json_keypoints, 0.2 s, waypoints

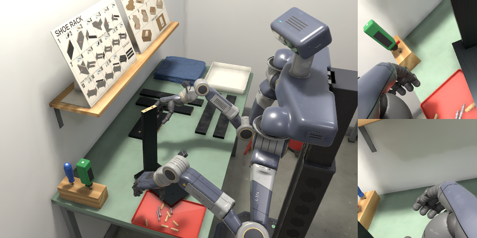R 555 -6 236, 21 76 -62, 96 -27 1, 45, tips 15 17 124, 21 77 125, 4 77 125, -12 78 122, -27 80 109. L 457 324 153, 0 -1 -100, -98 17 0, 67, tips 15 -6 125, 21 -88 125, 4 -88 125, -13 -87 121, -27 -89 109. Base. Camera 130 1002 1093, 24 -75 -62, -95 -31 0
{"right": {"points": [529.5, -96.4, 310.7, 523.8, 2.8, 236.1, 586.4, -14.5, 236.6], "thumb": [15.3, 16.8, 123.8], "index": [20.9, 76.8, 125.3], "middle": [3.9, 76.8, 125.2], "ring": [-12.4, 77.7, 121.8], "little": [-27.4, 79.9, 109.1]}, "left": {"points": [457.5, 325.1, 272.7, 414.6, 331.7, 152.7, 499.9, 316.7, 152.7], "thumb": [15.1, -6.0, 124.6], "index": [21.2, -87.6, 125.4], "middle": [4.0, -87.5, 125.1], "ring": [-13.0, -87.3, 121.4], "little": [-27.3, -89.3, 108.6]}, "base": [0.0, 0.0, 0.000]}

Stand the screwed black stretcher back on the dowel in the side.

{"right": {"points": [505.9, -80.1, 261.1, 509.6, 26.6, 197.5, 570.6, 4.5, 197.0], "thumb": [15.4, 16.6, 123.9], "index": [20.9, 77.2, 125.2], "middle": [3.9, 76.9, 125.2], "ring": [-12.4, 77.8, 121.7], "little": [-27.5, 79.7, 109.1]}, "left": {"points": [457.5, 325.0, 272.6, 414.6, 331.7, 152.6, 500.2, 316.6, 152.6], "thumb": [15.4, -5.8, 124.5], "index": [20.6, -87.8, 125.3], "middle": [3.8, -88.3, 125.0], "ring": [-13.0, -87.5, 121.4], "little": [-27.2, -89.4, 108.5]}, "base": [0.0, -0.1, 0.000]}
